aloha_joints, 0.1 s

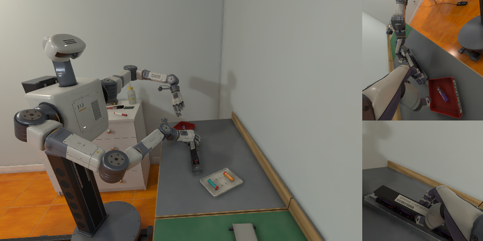R joints 62 -3 -87 79 13 -47 81, 546 265 75, 16 44 -88, 86 38 35, 29, tips 15 25 124, 21 68 126, 4 68 125, -13 67 122, -28 67 109. L joints 77 103 -84 105 119 -62 -86, 390 501 147, 21 18 -96, -28 95 12, 41, tips 15 -19 124, 23 -75 126, 6 -74 125, -10 -40 66, -21 -39 60. Torso joints 679. Camera 818 -658 693, -30 84 -44, 95 32 -5
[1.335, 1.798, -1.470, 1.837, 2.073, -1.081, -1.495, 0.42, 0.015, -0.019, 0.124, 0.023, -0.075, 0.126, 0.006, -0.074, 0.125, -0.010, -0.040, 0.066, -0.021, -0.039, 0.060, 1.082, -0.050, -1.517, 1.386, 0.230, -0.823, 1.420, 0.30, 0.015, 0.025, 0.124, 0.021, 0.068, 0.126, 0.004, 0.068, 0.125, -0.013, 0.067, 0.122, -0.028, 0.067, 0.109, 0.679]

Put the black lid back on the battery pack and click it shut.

[1.335, 1.797, -1.470, 1.837, 2.072, -1.082, -1.495, 0.42, 0.015, -0.019, 0.124, 0.023, -0.075, 0.126, 0.007, -0.074, 0.125, -0.010, -0.040, 0.066, -0.021, -0.039, 0.059, 1.073, -0.048, -1.519, 1.382, 0.220, -0.816, 1.422, 0.14, 0.016, 0.047, 0.118, 0.020, 0.055, 0.122, 0.005, 0.063, 0.124, -0.012, 0.064, 0.121, -0.028, 0.066, 0.109, 0.679]
